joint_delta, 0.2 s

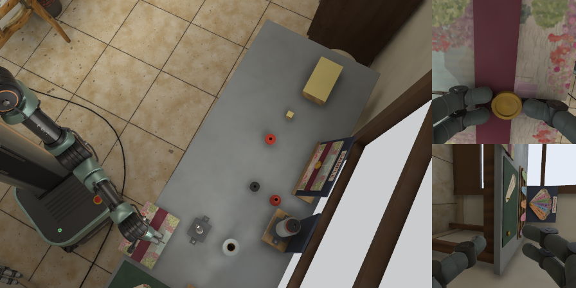R joints -43 7 120 76 -26 -80, 365 -151 866, 81 47 -35, 30 18 94, 40, tips 0 -29 146, 12 28 147, -12 28 147. L joints 18 3 76 2 -93 20, 523 260 771, 2 1 -100, -93 -36 -3, 31, tips 0 28 130, 12 -19 131, -12 -22 131. Torso joints 754. Base. Camera 740 392 2189, -21 19 -96, 65 76 1

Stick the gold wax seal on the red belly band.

R500500500502500498501t500500500i500500500m500500500 L474494531482529502502t500499500i500496500m500499500
